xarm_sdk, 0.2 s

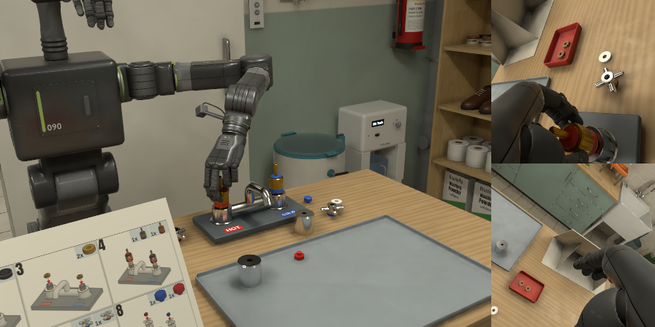R 436 39 1340, 0 0 -100, 100 0 0, 96, tips 15 -12 123, 21 106 124, 4 106 125, -13 107 122, -28 104 102. L 464 259 938, 0 1 -100, -61 79 1, 26, tips 13 -27 124, 23 -68 125, 5 -69 125, -10 -41 57, -22 -41 51. Camera 1453 -177 1402, -84 43 -34, 46 88 -4
right.set_servo_cartesian([435.7, 39.0, 1340.3, 179.8, 0.2, 90.0])
right.set_gripper_position(850)
right.move_thumb(14.9, -12.0, 123.1)
right.move_index(21.1, 105.6, 124.2)
right.move_middle(3.9, 106.2, 125.3)
right.move_ring(-12.5, 106.7, 121.6)
right.move_little(-28.2, 104.4, 102.2)
left.set_servo_cartesian([464.3, 258.6, 938.5, 179.7, 0.2, -142.2])
left.set_gripper_position(230)
left.move_thumb(13.0, -27.4, 124.1)
left.move_index(23.3, -68.0, 125.2)
left.move_middle(5.1, -68.7, 124.9)
left.move_ring(-10.2, -41.1, 56.7)
left.move_little(-21.6, -40.8, 51.1)

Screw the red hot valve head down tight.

right.set_servo_cartesian([435.7, 39.2, 1340.6, 179.8, 0.2, 90.0])
left.set_servo_cartesian([463.6, 257.4, 938.4, 179.8, 0.1, -164.4])
left.set_gripper_position(100)
left.move_thumb(16.8, -57.7, 112.2)
left.move_index(21.2, -52.2, 120.5)
left.move_middle(5.7, -52.4, 119.0)
left.move_ring(-10.2, -43.1, 55.7)
left.move_little(-21.4, -41.3, 51.0)
